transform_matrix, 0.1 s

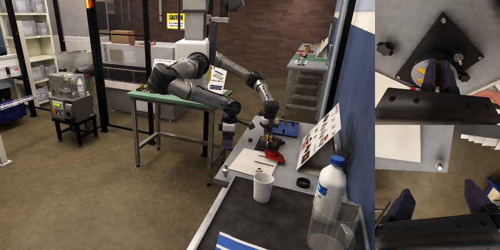R 246 -493 187, 0 0 -100, 0 -100 0, 94. L 469 -65 60, 0 0 -100, 96 28 0, 11. Camera 276 -1651 746, -17 91 -39, 98 19 1
right matrix: 1.000 0.000 0.000 0.246 0.000 -1.000 0.000 -0.493 0.000 0.000 -1.000 0.187; gripper: 0.094
left matrix: -0.278 0.961 0.002 0.469 0.961 0.278 0.002 -0.065 0.001 0.002 -1.000 0.060; gripper: 0.011

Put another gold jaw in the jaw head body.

right matrix: 1.000 0.001 0.000 0.246 0.001 -1.000 0.000 -0.493 0.000 0.000 -1.000 0.187
left matrix: -0.278 0.961 0.002 0.469 0.961 0.278 0.001 -0.065 0.000 0.002 -1.000 0.055; gripper: 0.000
